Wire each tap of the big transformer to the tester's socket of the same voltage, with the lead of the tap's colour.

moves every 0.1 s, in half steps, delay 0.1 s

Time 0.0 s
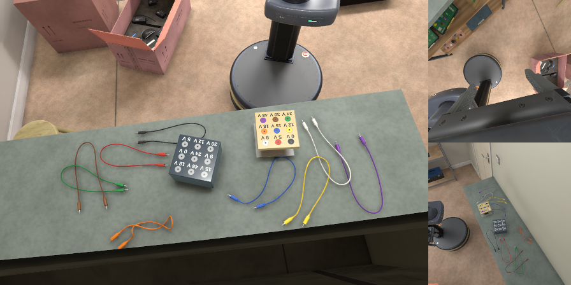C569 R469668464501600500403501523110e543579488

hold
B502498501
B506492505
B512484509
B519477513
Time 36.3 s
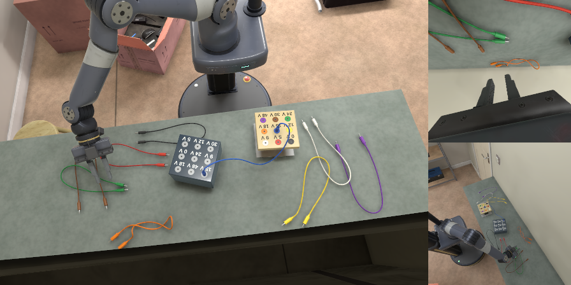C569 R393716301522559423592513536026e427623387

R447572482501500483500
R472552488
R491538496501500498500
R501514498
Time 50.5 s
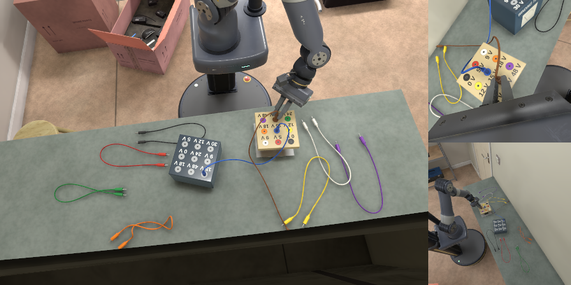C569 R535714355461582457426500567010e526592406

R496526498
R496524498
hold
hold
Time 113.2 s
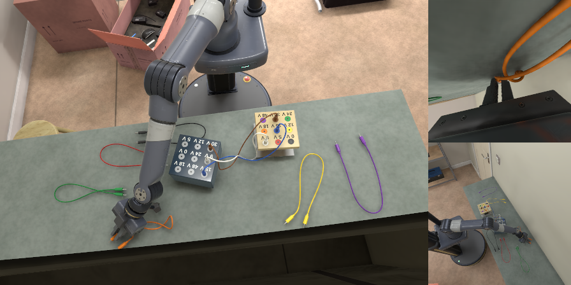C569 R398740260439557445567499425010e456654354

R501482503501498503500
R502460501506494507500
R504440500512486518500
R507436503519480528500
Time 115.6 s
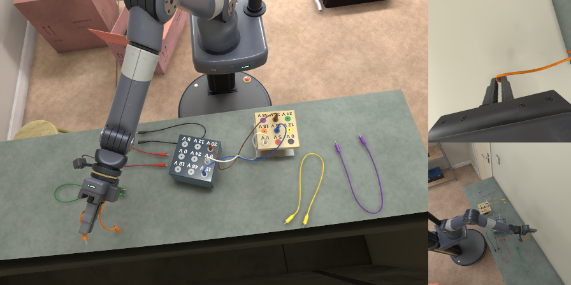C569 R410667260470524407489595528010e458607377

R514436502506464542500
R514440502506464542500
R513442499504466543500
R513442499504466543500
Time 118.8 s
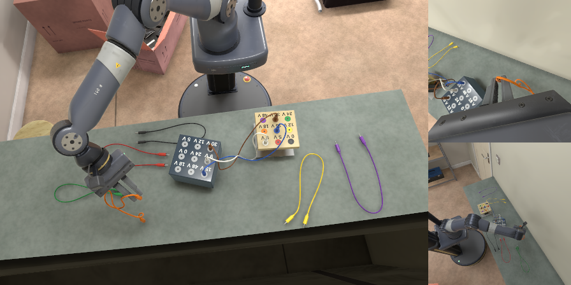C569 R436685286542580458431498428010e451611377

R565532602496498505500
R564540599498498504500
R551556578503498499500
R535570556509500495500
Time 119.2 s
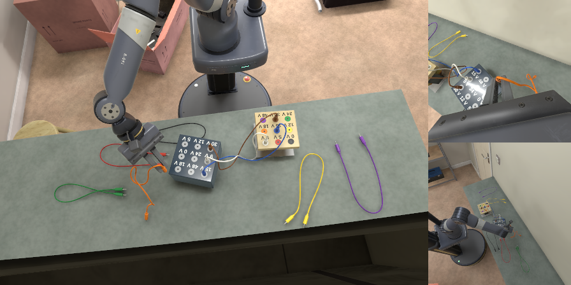C569 R450693307540580455432493427010e459595390

R519568532510500496500
R506550511508500497500
R501528503
hold
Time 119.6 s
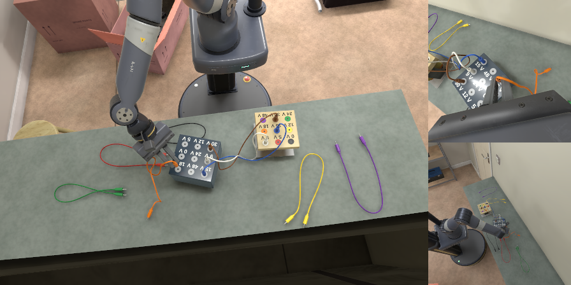C569 R453706313542582461432500427010e458598388

hold
hold
hold
hold
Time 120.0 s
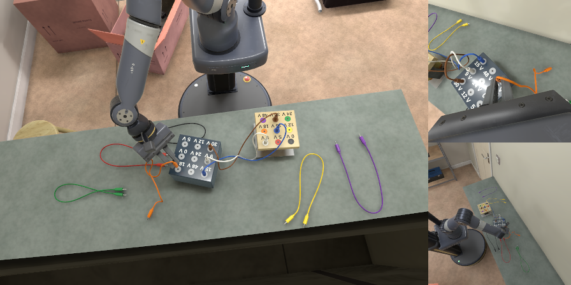C569 R453706313542582461432500427010e458598387

R499508502
R497518501502500501500
R498522499
R500520500
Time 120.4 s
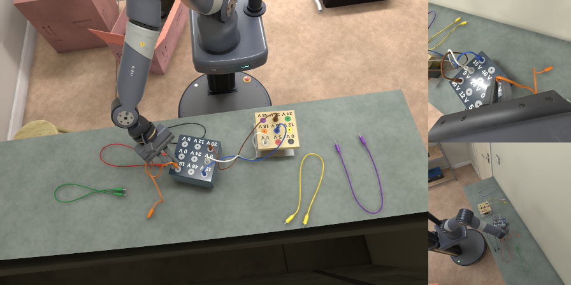C569 R453709313542582461432500427010e457599386

R499516502
R499512502
R499510502
R501508503
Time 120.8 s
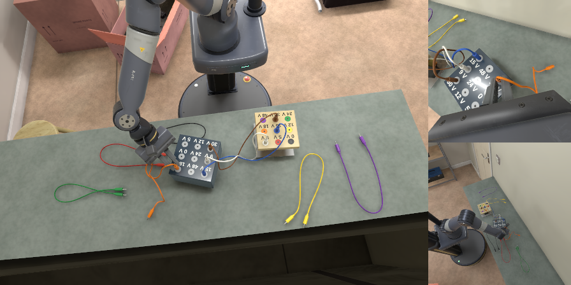C569 R453712313542582461432500427010e456601384

R501508503
R501506503502500501500
hold
hold
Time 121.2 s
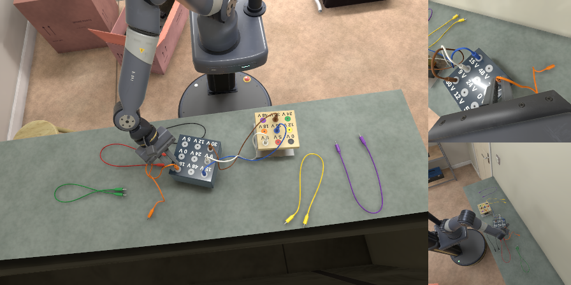C569 R453713313542582461432500427010e456602384

R502510501
R502516501
R500518500
R500520500
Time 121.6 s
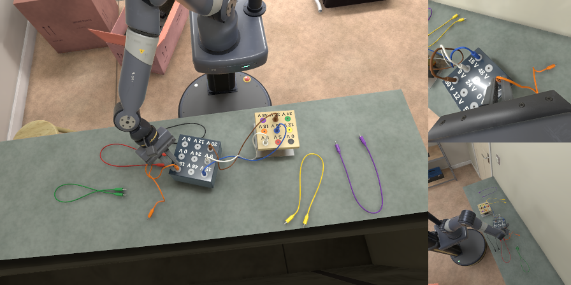C569 R453713313542582461432500427010e455602383

R500520500
hold
hold
R502524501
R502528501
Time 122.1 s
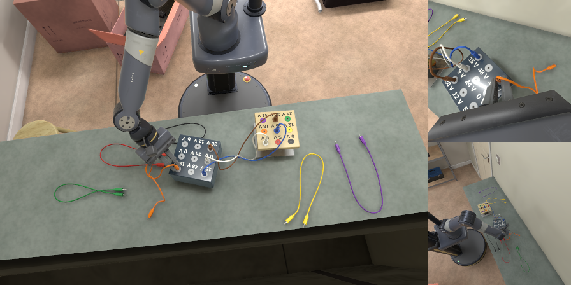C569 R453714313543581461432500427010e455603383

R502528501
hold
hold
hold
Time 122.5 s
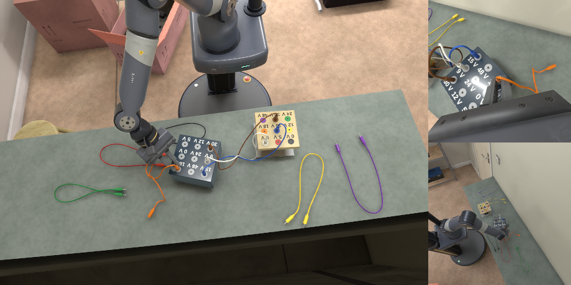C569 R453715313543581460432500427010e455603382

hold
hold
R500510500
R500498500
R500496500
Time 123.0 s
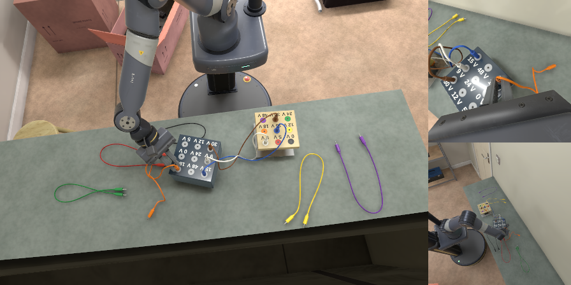C569 R453715313543581461432500427010e455603383

hold
hold
R499496502500500500516
hold
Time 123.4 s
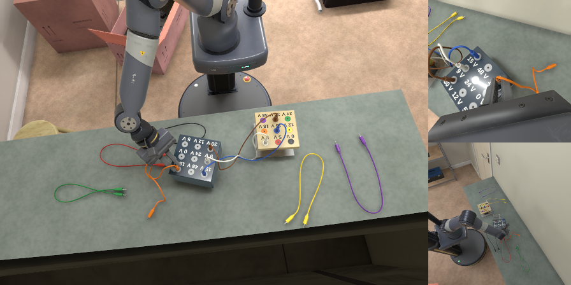C569 R453715313542582462432501427010e455603383

hold
hold
R497490503498504499500
R492474509494510498500
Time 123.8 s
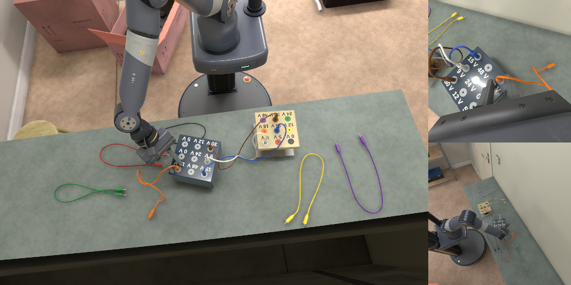C569 R453714313542582462432501427026e455603383

R487462514495518491500
R487458514494530484500
R489460511492538477500
R491462507492540473500
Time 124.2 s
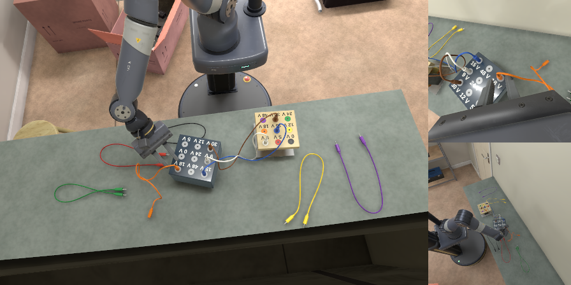C569 R450707315541578453422503437026e456598389

R491462505491544470503
R493462501490544467500
R494460498490544467500
R496458494489542469500
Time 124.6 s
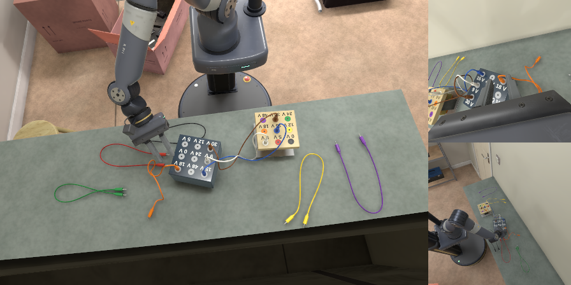C569 R448699316539565435408519465029e456594395

R496458494489542469500
R497458492489542469500
R498456490487540469500
R497454488485540468500
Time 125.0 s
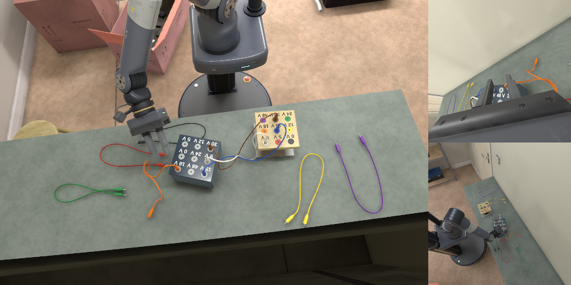C569 R447690314528551419408539493029e459590399

R494452482485540468500
R493452480486540466500
R491456475484538465500
R487460469482538466500
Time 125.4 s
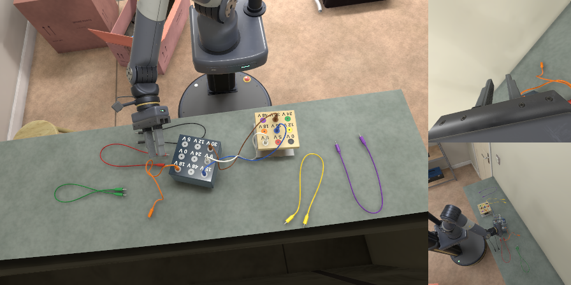C569 R446680311513537408422562514029e464587402

R483466463483538464500
R482474460485536463500
R479484456485534463500
R478494454483534463500
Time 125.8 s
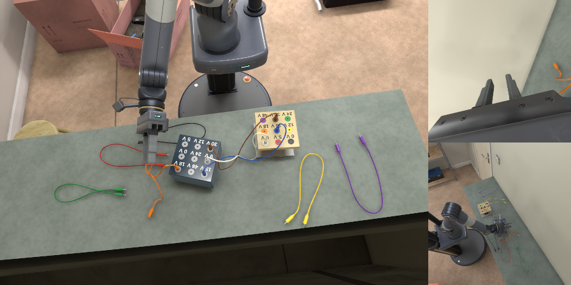C569 R443673302494525403448582524029e467588400

R479508456486536461500
R481522462489534460500
R485532470491534459500
R487538475491534459500
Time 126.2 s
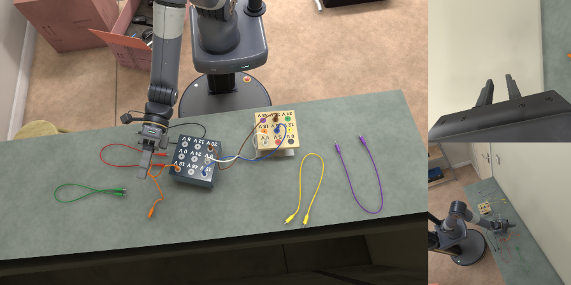C569 R439674293475520405481595525029e469592391

R492530483494528469500
R495514496497514486500
R497502501
hold
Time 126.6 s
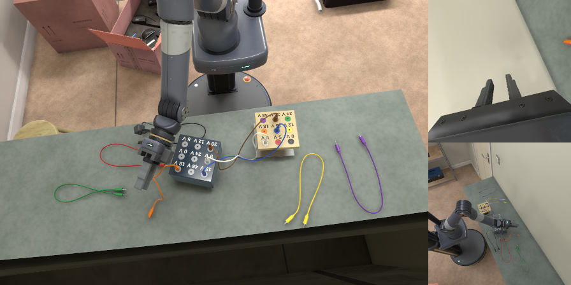C569 R437681288462523410507597522029e471596384

hold
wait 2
R499496502
hold
hold
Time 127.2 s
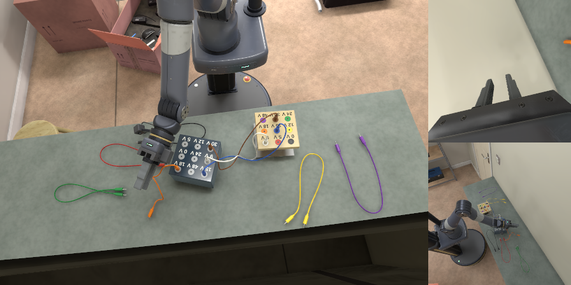C569 R437680289462523410507597522029e471596384

R499500502
hold
R497502501499502497500
R495518496494514482500
R494536489493528466500
R493546486490534461500
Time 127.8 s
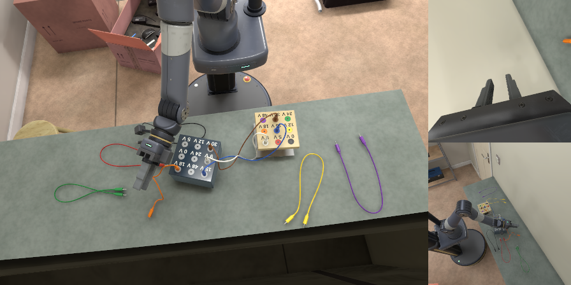C569 R436682288460523412513597519029e472597383

R493544491490536461500
R493544495490536461500
R493544495489536460500
R493544495488536462500
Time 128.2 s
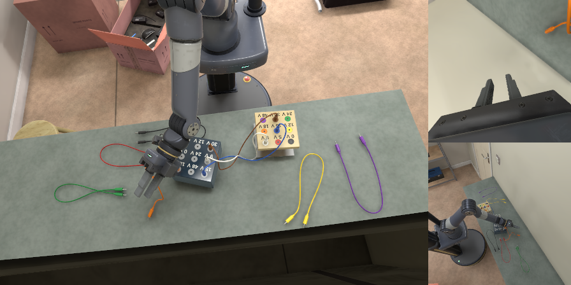C569 R435692285445532422545589505029e475603375

R495544496488536462500
R496542498488536462500
R494542499485536463500
R494542499485536463500
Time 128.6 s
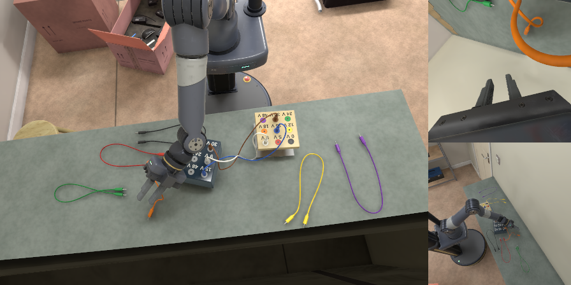C569 R434702284436542436567572481029e477608369

R494542498485536463500
R494540498485536463500
R496540500485536463500
R496540500484536465500
